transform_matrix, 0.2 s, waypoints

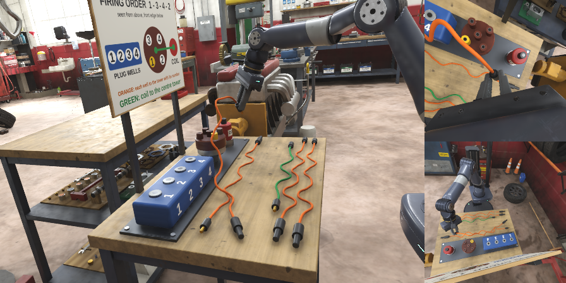R 600 -315 983, 38 -7 -92, 44 -86 25, 17. Camera 488 740 1221, 20 -93 -32, -98 -17 -10
matrix: 0.813 0.442 0.379 0.600 0.503 -0.861 -0.073 -0.315 0.294 0.250 -0.923 0.983; gripper: 0.017

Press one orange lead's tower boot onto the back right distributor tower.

matrix: 0.805 0.304 0.509 0.623 0.354 -0.935 -0.003 -0.297 0.476 0.183 -0.861 0.994; gripper: 0.000
